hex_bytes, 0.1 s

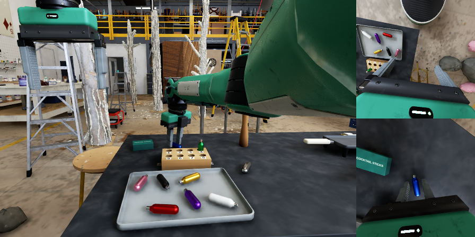R -16 253 702, -9 99 11, 74 0 68, 34. L -203 14 363, 0 100 0, -100 0 -5, 110. Camera 274, 0 22 97, 100 0 0

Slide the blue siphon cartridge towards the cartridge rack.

8037FF807800800800AFD800800800800800800000
